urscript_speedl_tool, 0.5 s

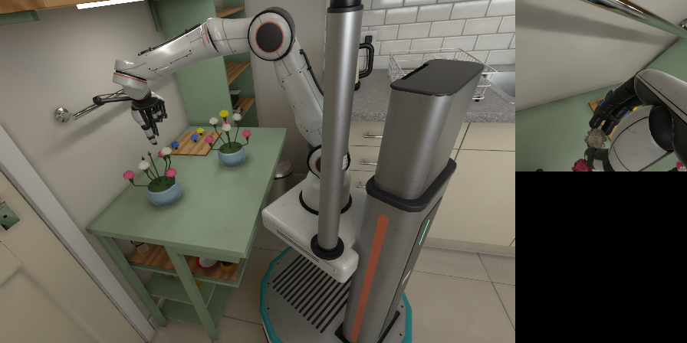R -446 423 876, -2 100 3, -35 -4 94, 30, tips 21 39 176, 34 89 179, 8 91 178, -14 61 80, -31 59 72. Base. Camera 633, -6 58 81, 99 11 0

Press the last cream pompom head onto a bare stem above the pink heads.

speedl(in_tool([0.085, -0.111, -0.025, 0.05, -0.01, -0.01]), a=5)
rq_move(228)
set_thumb([0.000, 0.000, 0.000])
set_index([0.000, 0.000, 0.000])
set_middle([0.000, 0.000, 0.000])
set_ring([0.000, 0.000, 0.000])
set_little([0.000, 0.000, 0.000])
set_base([0.000, 0.000, 0.000])
